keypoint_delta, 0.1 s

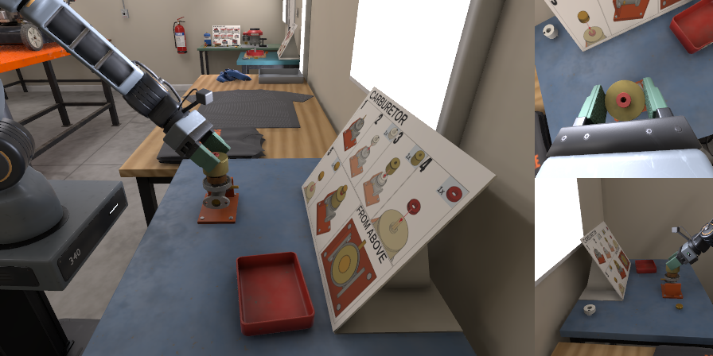R -112 290 621, 73 67 -16, -23 1 -97, 56. Camera 427, 0 48 88, 100 0 0

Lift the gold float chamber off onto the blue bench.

R500480500499500494501500506
